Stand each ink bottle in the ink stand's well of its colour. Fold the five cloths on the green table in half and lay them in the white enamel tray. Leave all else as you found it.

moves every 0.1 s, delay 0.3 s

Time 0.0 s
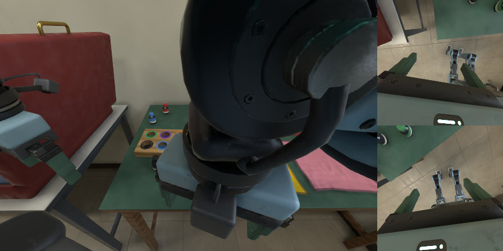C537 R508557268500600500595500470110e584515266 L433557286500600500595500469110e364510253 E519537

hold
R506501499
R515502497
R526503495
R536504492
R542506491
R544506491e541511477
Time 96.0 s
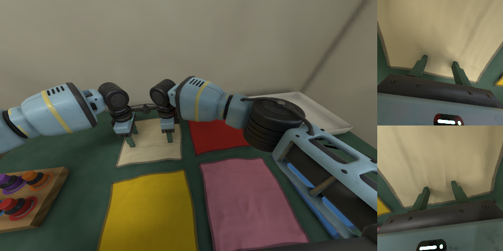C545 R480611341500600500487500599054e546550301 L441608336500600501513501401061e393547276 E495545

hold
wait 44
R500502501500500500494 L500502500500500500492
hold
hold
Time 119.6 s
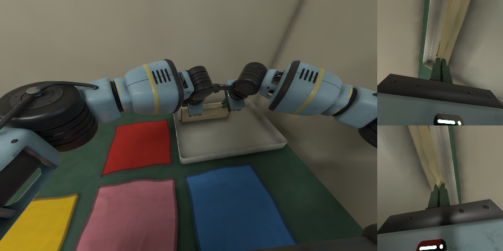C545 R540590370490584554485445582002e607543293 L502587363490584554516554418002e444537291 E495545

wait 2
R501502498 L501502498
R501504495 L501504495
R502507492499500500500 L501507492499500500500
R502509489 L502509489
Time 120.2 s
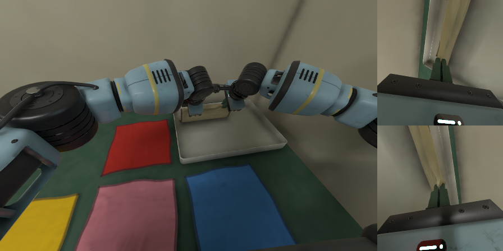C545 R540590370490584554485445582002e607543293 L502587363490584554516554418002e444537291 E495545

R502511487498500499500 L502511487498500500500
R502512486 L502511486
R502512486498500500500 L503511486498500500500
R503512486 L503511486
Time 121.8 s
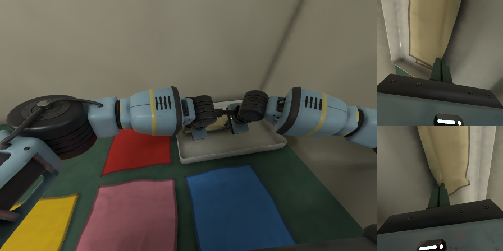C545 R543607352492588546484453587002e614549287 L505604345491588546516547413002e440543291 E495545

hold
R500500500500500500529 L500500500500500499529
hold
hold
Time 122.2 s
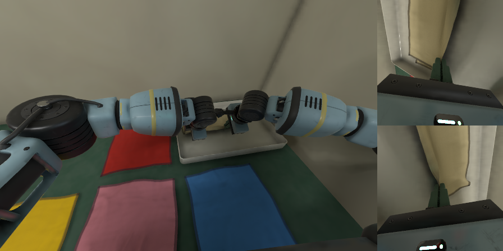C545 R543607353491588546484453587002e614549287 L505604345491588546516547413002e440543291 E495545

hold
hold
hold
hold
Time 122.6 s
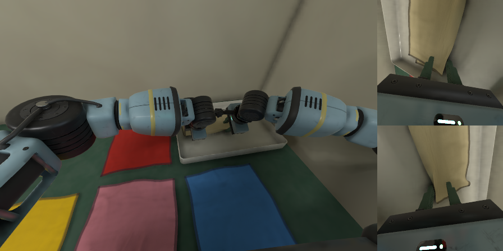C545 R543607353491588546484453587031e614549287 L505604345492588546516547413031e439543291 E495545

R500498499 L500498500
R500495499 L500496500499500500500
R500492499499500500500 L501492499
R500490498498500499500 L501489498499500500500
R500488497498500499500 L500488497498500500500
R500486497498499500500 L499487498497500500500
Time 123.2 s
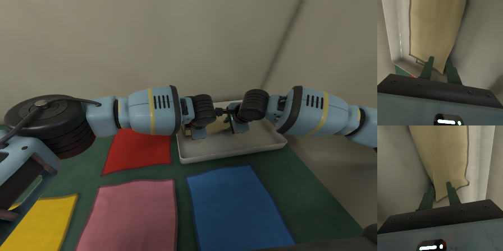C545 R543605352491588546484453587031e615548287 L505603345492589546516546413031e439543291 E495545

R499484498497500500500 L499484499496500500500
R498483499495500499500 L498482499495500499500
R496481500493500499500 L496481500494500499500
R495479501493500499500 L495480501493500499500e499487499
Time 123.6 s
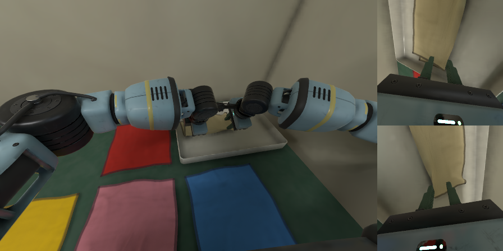C545 R544600351492590543483456588031e615546287 L505597344492590543516543411031e439541291 E495545

R495480500493500499500 L495480501493500498500
R496481500493500499500 L496481501493500499500
R496486500494500499500 L496486501494500499500
R498491501497500499500 L498491500
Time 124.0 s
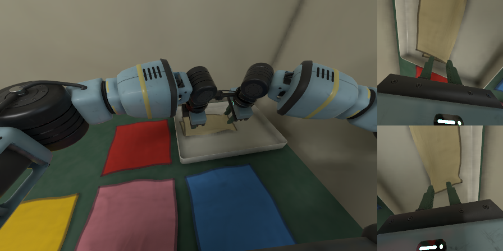C545 R542591351493594534483465592031e611542290 L504588344494594534517535408031e439536291 E495545

R499496500 L499496500499499500500
hold
hold
hold
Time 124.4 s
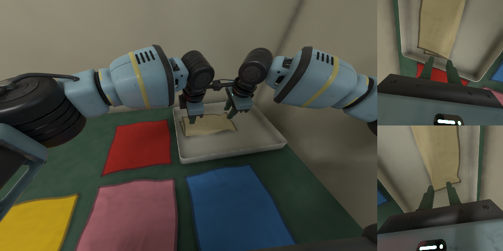C545 R541586351495596527483472594031e607539292 L502583344495596528518528406031e439534290 E495545

L500504502500500500492
L500508505
L500514508500500500492
L500518511500501500492
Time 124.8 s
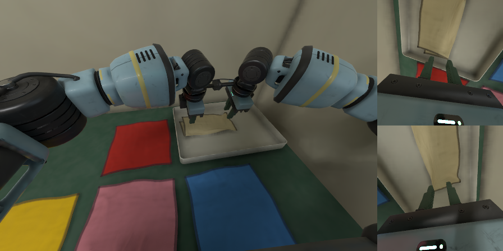C545 R540586351495596528483472594031e607538292 L502583344495596527518528406031e439534290 E495545

L500521513
L500522513500500500494
L500521511
L500519508500500500497
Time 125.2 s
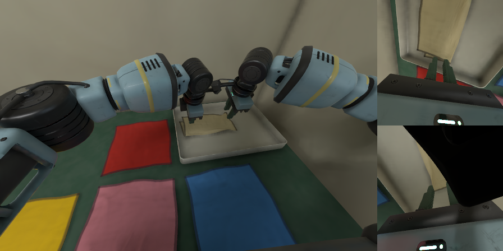C545 R541586351495596528483472594031e607538292 L502590348495596527517527405015e441537291 E495545

L500517504
L500515501
L500513500
L500511500
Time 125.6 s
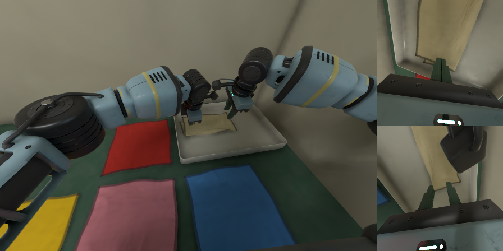C545 R541586351495596528483472594031e607538292 L502599353495596527518527405000e444543291 E495545

L500508500
L500505499
L500504499
L500504500
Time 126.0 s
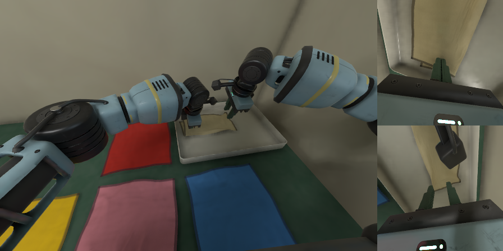C545 R541586351495596528483472594031e607538292 L502604353495596527518527405000e445546291 E495545

L500503500e500498500
L500502500
hold
hold
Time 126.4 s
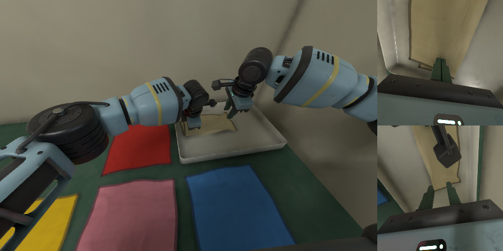C545 R541586351495596528483472594031e607538292 L502606353495596527518527405000e445547291 E495545

hold
L500501500
L500502500
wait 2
L500501499
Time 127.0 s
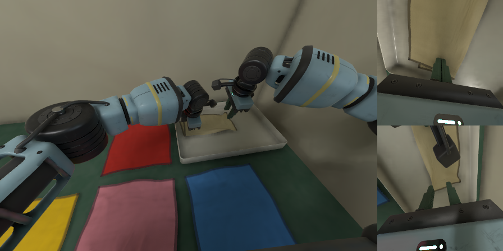C545 R541585351495596528483472594031e607538292 L502606353495596527518527405000e445547291 E495545

L500501498
L500501497
L500501496
L499501495
L499501494
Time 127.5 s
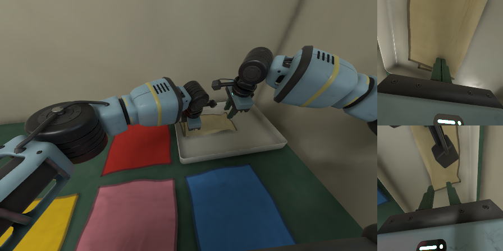C545 R541585351495596528483472594031e607538292 L502606352495596527518527405000e444547291 E495545

L499501495
L500501495
L500501495
L499501494
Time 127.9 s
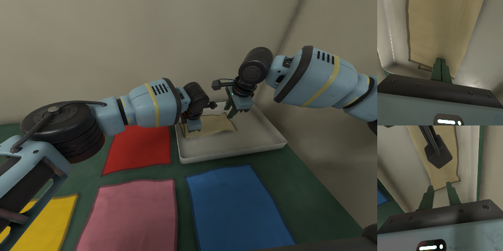C545 R541585351495596528483472594031e607538292 L502606350495596527517527405000e443547291 E495545

L499501494
L499501495
L500501497
L500501498
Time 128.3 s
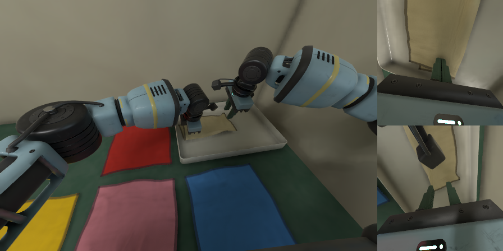C545 R541585351495596528483472594031e607538292 L502606347495596527517527405000e441546291 E495545

hold
hold
hold
L500501501
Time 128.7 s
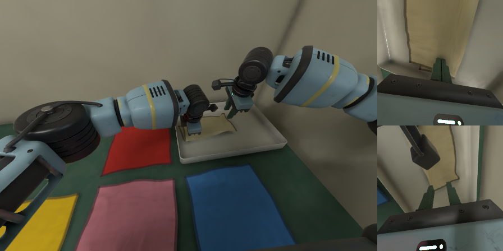C545 R541585351495596528483472594031e607538292 L502606346495596527518527405000e440546291 E495545

L500501503
L500501505
L501501507
L501501507
L502501507
L502501508
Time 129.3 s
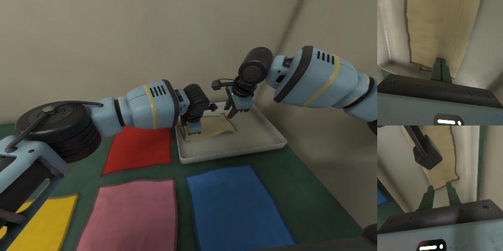C545 R541585351495596528483472594031e607538292 L502606347495596527518527405000e441547291 E495545

L502501508
L502501508
L502501508
L502501507
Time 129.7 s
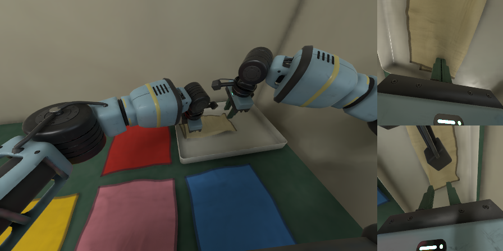C545 R541585351495596528483472594031e607538292 L503606350495596527518527405000e444547291 E495545

L501501507
L501501506
L501501504
hold
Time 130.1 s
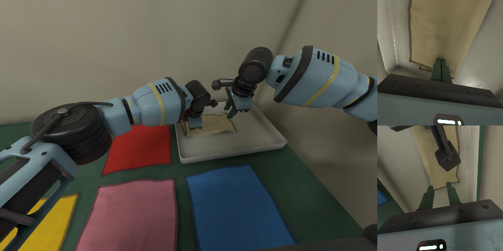C545 R540585351495596528483472594031e607538292 L503606353495596527518527405000e447547291 E495545

hold
hold
L500499501
L500496501
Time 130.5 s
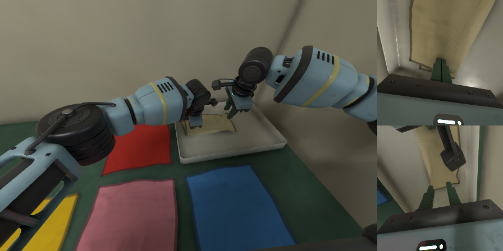C545 R540585351495596528483472594031e607538292 L504606355495596527518527405000e448548290 E495545

L500490500
L500484500
L499478500e499485501
L498475499499500500500
R499500500499500500500 L496472498498500500500
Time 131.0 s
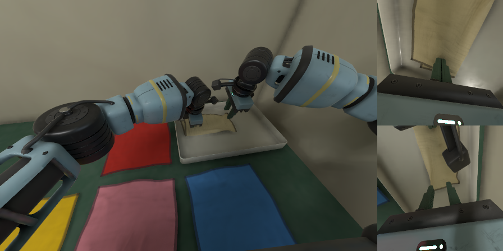C545 R540585351495596528483472594031e607538292 L504603355495596527518527405000e448547290 E495545

R496501500499500500524 L494473497498500500540
R489501499499500500500 L487476495497500499540
R482501497498500499500e485496508 L479482492497500499540
R472502496496500499500e476495512 L470490488496500499539
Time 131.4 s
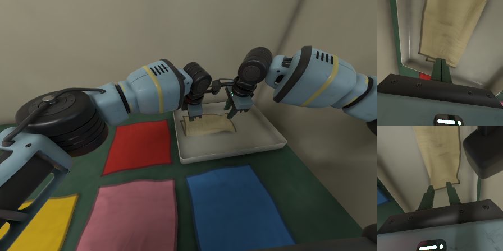C545 R540586351495596527483473595031e607538292 L502592354495597525518526405000e447540291 E495545

R465502495495500499500 L464495485496500499500
R461502494495500499500 L461498484496500500500e457497495
R459502494494500499500 L460500484495500500500e459498493
R459503494494500500500 L460500484495500499500e461500492
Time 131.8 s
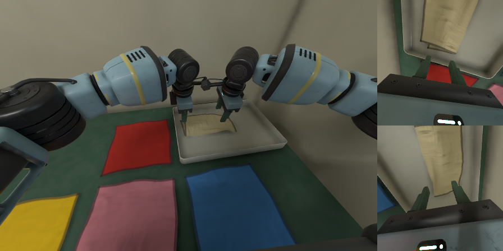C545 R531586350496597523482477596055e600537296 L492585350497598520518521404052e436536291 E495545

R459503494495499500500 L459501483495499499500e460500489
R459502493495499499500 L459501485495499499500
R458502492495500499500 L459501486495500499500
R458503492496500499500 L458502488496500500500
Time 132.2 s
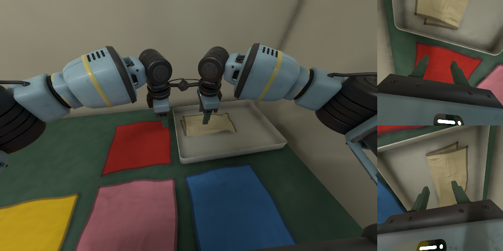C545 R513587347497599514482485597055e584537301 L474585342498599514518514403055e418536288 E495545

R458503492497499500500 L457503489496499500500
R457503491497499500500 L458503490496499499500
R458504490496499499500e455499495 L458503490496499499500e471500482
R459505491496499499500 L459504491497499500500
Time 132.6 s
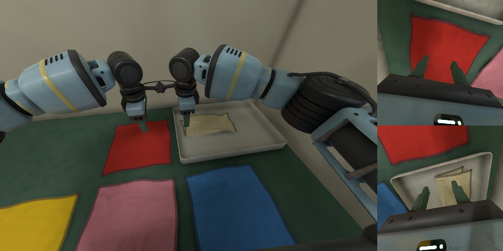C545 R494588343499600508481492598055e566538303 L456586336499600508519508402055e402537281 E495545

R462505492497499500500 L462505492497499500500
R470510493498499500500 L470510493497499500500
R479515496 L479515495498500500500
R488520499499500500500 L489520497499500500500
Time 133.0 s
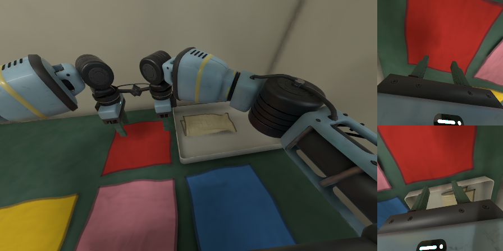C545 R476590339500600502480498598055e546538301 L438587332500600503521503402055e389538273 E495545

R495523500 L495523499
R499525500 L499524500
R500523500 L500522500
R501519500 L500519500e501505501
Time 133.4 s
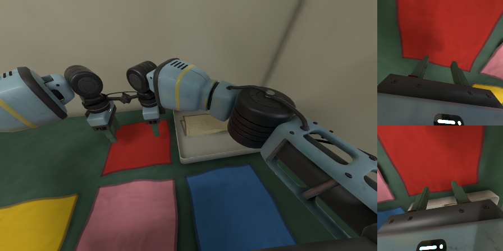C545 R468597337500600499479501598055e535542297 L430595330500600500521500402055e384542269 E495545

R501515501 L500516500
R500511501 L500512500
R499509500 L500509499
R500507499 L500506500
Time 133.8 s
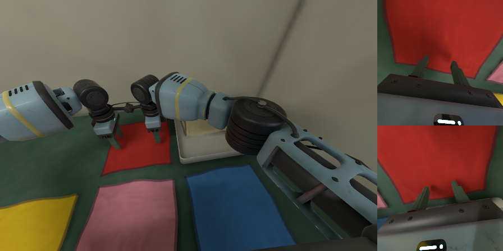C545 R468606337500600500479500598055e534547297 L430604330500600500521500402055e383545268 E495545

R500506500e501499499 L500505500
R500504501 L500504500
R500502500 L500503500
hold
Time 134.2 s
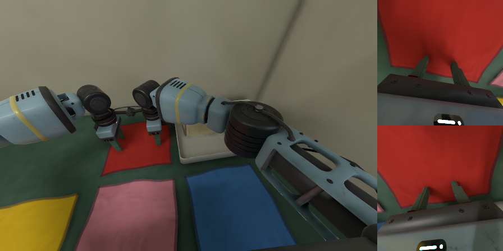C545 R468610337500600500479500598055e534550297 L430607330500600500521500402055e384547268 E495545

hold
R500502500500500500495 L500502500499500500495
hold
hold
hold
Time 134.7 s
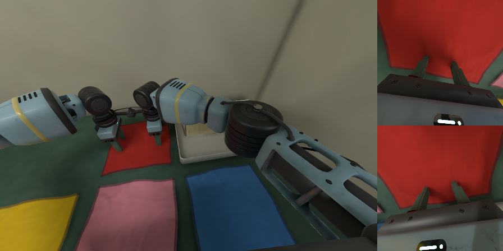C545 R468611337500600500479500598055e533549297 L430608330500600500521500402055e384548269 E495545

R500502500500500500495 L500502499500500500496
hold
hold
hold
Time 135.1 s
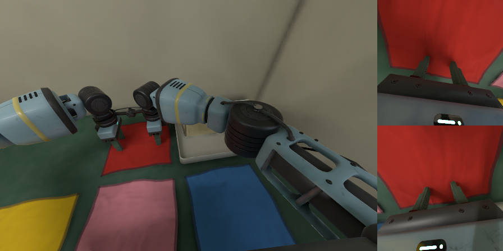C545 R468611337500600500479500598046e533549297 L430608330500600500521500402046e384548269 E495545

R500502500500500500496 L500502499499500500495
hold
hold
hold
R500502500500500500495 L500502500499500500495
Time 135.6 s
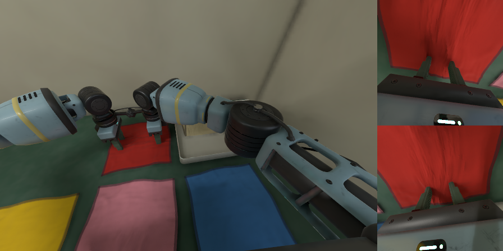C545 R468611337500600500479500598042e533549297 L430608330500600500521500402041e384548269 E495545

hold
hold
hold
R500502501500500500495 L500502499500500500496
hold
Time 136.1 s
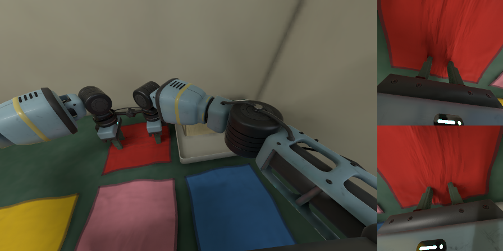C545 R468611337500600500479500598038e534549297 L430608330500600500521500402037e384548269 E495545

hold
hold
R500502500500500500495 L500502499499500500495
hold
hold
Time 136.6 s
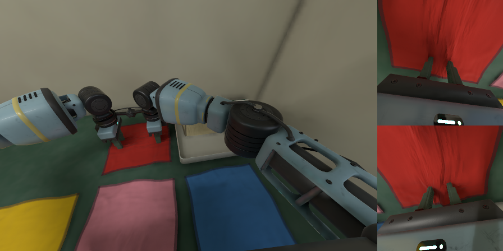C545 R468611337500600500479500598033e533549297 L430608330500600501521501402033e384548269 E495545

hold
R501502500500500500495 L500502500500500500496
hold
R500502501
L500502499499500500500
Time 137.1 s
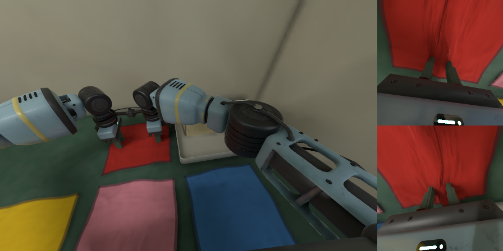C545 R468611337500600500479500598028e533549297 L430608330500600500521500402028e384548269 E495545

R500502501500500500496 L500502499499500500495
hold
hold
hold
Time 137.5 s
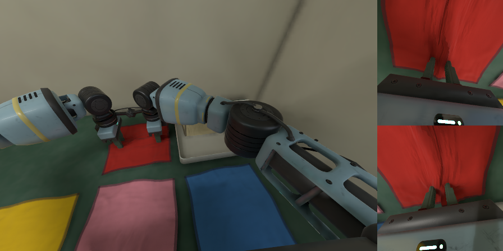C545 R468611337500600500479500598024e533549297 L430608330500600500521500402024e384548269 E495545

R501502500500500500495 L500502500500500500495
hold
hold
hold
R500502501500500500493 L500502500499500500493
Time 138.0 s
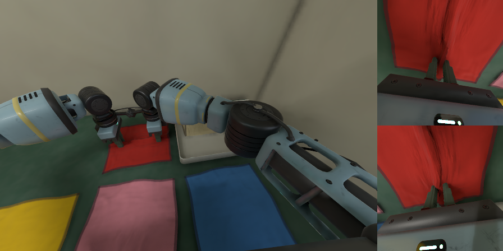C545 R468611337500600500479500598015e534549297 L430608330500600501521501402015e384548269 E495545

hold
hold
hold
R501502500500500500497 L500502500500500500497
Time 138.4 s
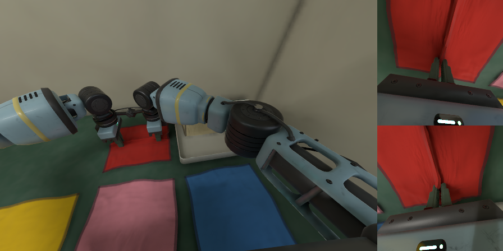C545 R468611337500600500479500598007e534549297 L430608330500600500521500402007e384548269 E495545

hold
R500502500500500500497 L499502500500500500497
hold
hold
hold
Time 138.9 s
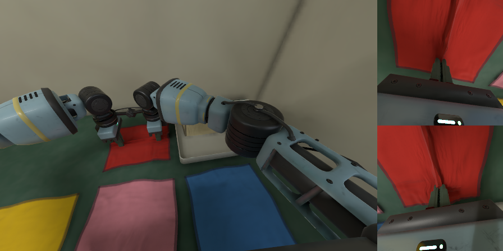C545 R468611337500600500479500598002e534549297 L430608330500600500521500402002e384548269 E495545

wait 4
R501501500 L500501500
R501500500 L500499500
R500497500 L499497500
R500494500 L499494500
R500491500 L500491500
R501489500 L500489500
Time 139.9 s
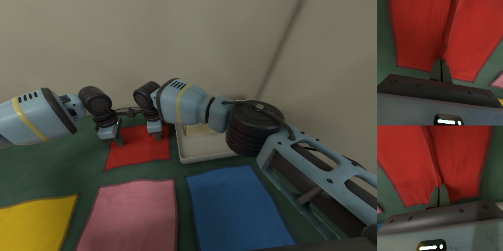C545 R468611337500600500478500598002e534549297 L430608330500600500521500402002e384548269 E495545

R501487500 L500486500
R500485500 L500484500
R500483500 L500483500
R500481500 L500482500
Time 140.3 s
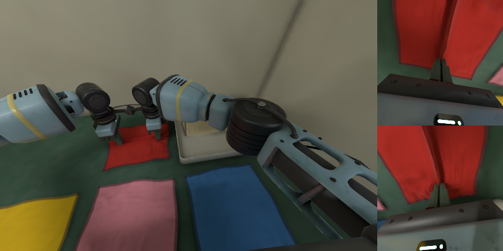C545 R468607337500600500479500598002e535548297 L430605330500600500521500402002e383546268 E495545

R500480500 L499480500
R500479500 L500479501
R500478500 L500479500e502487502
R501478500 L500478500
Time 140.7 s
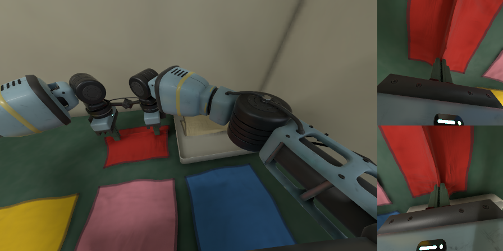C545 R468600337500600500479500598002e535544297 L430597330500600500521500402002e383544268 E495545

R501479499 L501478500
R503478500e501486500 L502478500
R505479500501500500500e506484501 L504479500501500501500
R507479501503500500500 L507479500502500501500
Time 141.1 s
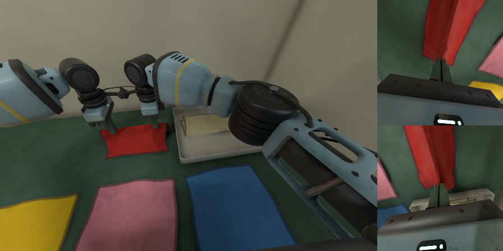C545 R468591337500600500479500598002e535539297 L430589330500600500521500402002e384538268 E495545

R509479501503500500500 L509479500503500501500
R510479501503500500500 L510480501503500500500
R512480501504500501500 L511480502504500500500
R513482503504500501500 L513481503504500501500
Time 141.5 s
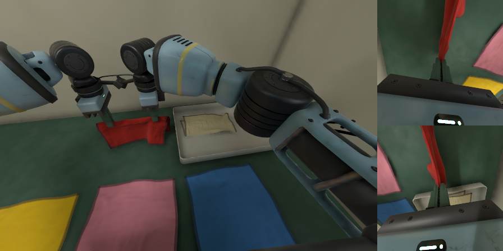C545 R470581337499600502479497598002e537533298 L432578330499600502521502402002e385534269 E495545

R515485505504501501500 L515484505505501501500
R517487508505501501500 L517487507505501501500
R519489510506500501500 L518490510505500501500
R520492512506500501500 L520493513506500501500
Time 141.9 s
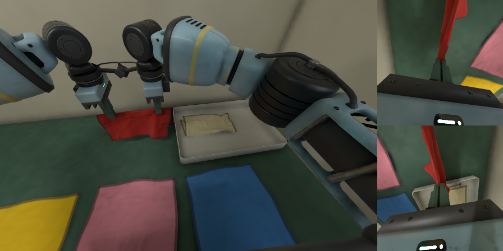C545 R475572338498600508479492597002e544529299 L437569331499600508521508403002e387531271 E495545

R522495515506501501500 L522495516506501501500e517492510
R523496517506501501500 L522496517507501502500
R523497517506501501500e522496501 L523497518507501502500
R523497517507501501500 L523498518507501501500
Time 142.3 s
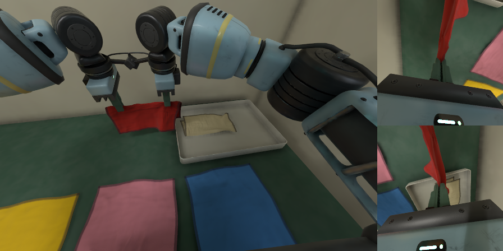C545 R482568342497599515479485597002e554526301 L444565334497599515521515403002e392528274 E495545

R523497516507501501500 L523498518506500501500
R523498516506501501500 L523498517506500501500
R524498517506500501500 L523498517507501501500
R524498517507500501500 L523499517507501501500
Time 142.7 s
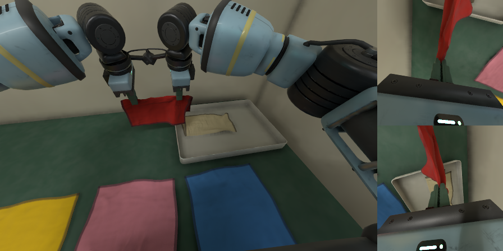C545 R493566350495597526481474595002e564525302 L455563343495597525518526405002e401526279 E495545

R523499517507500501500 L523500517506500501500
R524500517506501501500 L523500517506500501500
R524500517506501501500e519499497 L524500517506500501500
R524500517506500501500 L524500516506500501500
